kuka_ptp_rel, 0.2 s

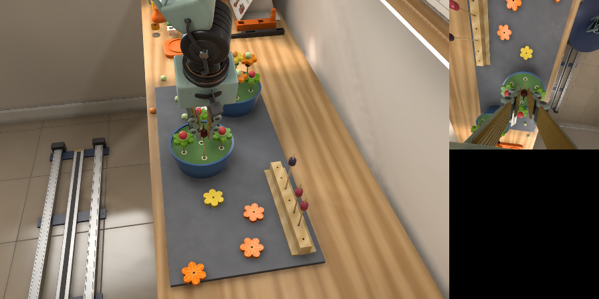R joints -24 33 121 42 25 -104, 611 369 982, 0 31 -95, -100 0 0, 17. Torso joints 153. Camera 534 -356 1648, 12 69 -71, 99 -17 1

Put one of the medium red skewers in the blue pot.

PTP_REL {A1 0.10, A2 1.15, A3 0.61, A4 2.75, A5 -1.23, A6 -3.11}
GRIP(15.0)
